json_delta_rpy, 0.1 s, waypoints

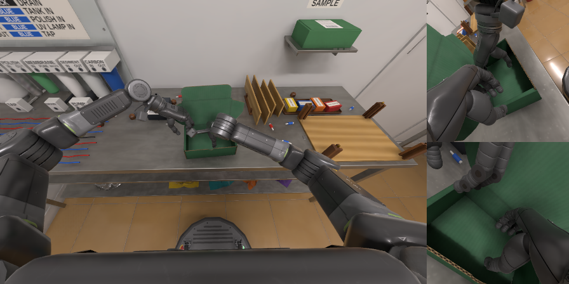R 496 -2 42, 1 0 -100, 98 20 1, 61, tips 15 9 124, 21 85 125, 4 85 125, -13 85 122, -27 87 109. L 483 123 111, -7 -4 -100, -14 99 -3, 24, tips 15 -29 124, 21 -68 125, 4 -67 125, -12 -66 121, -28 -68 109. Base. Head -1 51. Camera 88 -1 574, 59 -1 -81, -2 -100 0

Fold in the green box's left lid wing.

{"right": {"position": {"x": 0.0, "y": 0.7, "z": -29.1}, "rotation": {"roll": 0.0, "pitch": -0.2, "yaw": -0.1}, "thumb": {"thumb_x": 0.1, "thumb_y": -0.5, "thumb_z": 0.0}, "index": {"index_x": 0.0, "index_y": 0.2, "index_z": 0.0}, "middle": {"middle_x": 0.1, "middle_y": -0.8, "middle_z": -0.2}, "ring": {"ring_x": 0.0, "ring_y": 0.6, "ring_z": 0.0}, "little": {"little_x": 0.0, "little_y": -0.1, "little_z": 0.0}}, "left": {"position": {"x": -5.2, "y": 18.2, "z": 6.0}, "rotation": {"roll": -0.7, "pitch": 3.7, "yaw": 5.3}, "grip": 0.32, "thumb": {"thumb_x": 0.0, "thumb_y": 3.0, "thumb_z": 0.0}, "index": {"index_x": 0.0, "index_y": -2.0, "index_z": 0.0}, "middle": {"middle_x": 0.0, "middle_y": -2.0, "middle_z": 0.0}, "ring": {"ring_x": 0.0, "ring_y": -3.0, "ring_z": 0.0}, "little": {"little_x": 0.0, "little_y": -3.0, "little_z": 0.0}}, "base": {"forward": -0.1, "left": -0.1, "turn_left": 0.0}, "head": {"pan": -0.5, "tilt": -0.3}}
